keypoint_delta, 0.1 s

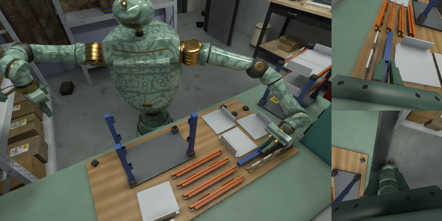R -529 519 524, 0 100 0, -81 0 59, 36. L 425 754 465, -70 62 -36, -45 0 89, 14. Base. Camera 813, -3 71 70, 100 5 0

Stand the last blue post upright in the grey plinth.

R500500500 L486463502512510491499510517 B500500500
